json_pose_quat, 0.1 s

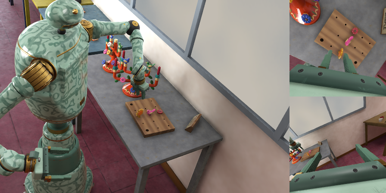R 289 -475 1143, 84 50 -21, 48 -87 -12, 110. L 403 286 976, 14 21 -97, 88 -48 2, 36. Base. Camera 643 -1185 2112, -11 79 -61, 96 25 15
{"right": {"position": [0.289, -0.475, 1.143], "rotation": [0.202, -0.761, -0.159, -0.595], "gripper": 0.110}, "left": {"position": [0.403, 0.286, 0.976], "rotation": [0.055, -0.853, -0.506, -0.116], "gripper": 0.036}, "base": [0.000, 0.000, 0.000]}

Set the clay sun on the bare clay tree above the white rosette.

{"right": {"rotation": [0.202, -0.761, -0.159, -0.596]}, "left": {"position": [0.419, 0.268, 0.933], "rotation": [0.064, -0.874, -0.465, -0.128]}}
